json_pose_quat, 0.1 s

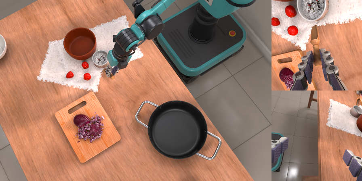R 471 -220 138, 20 73 -65, 98 -15 13, 116. L 791 224 99, 34 -8 -94, -93 12 -35, 16. Camera 914 722 1315, -13 -29 -95, -85 53 -4
{"right": {"position": [0.471, -0.220, 0.138], "rotation": [0.224, -0.672, -0.612, -0.353], "gripper": 0.116}, "left": {"position": [0.791, 0.224, 0.099], "rotation": [0.104, -0.647, 0.741, -0.146], "gripper": 0.016}}

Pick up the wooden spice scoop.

{"right": {"rotation": [0.223, -0.671, -0.612, -0.353]}, "left": {"position": [0.792, 0.241, 0.083], "rotation": [0.033, -0.660, 0.714, -0.230], "gripper": 0.000}}
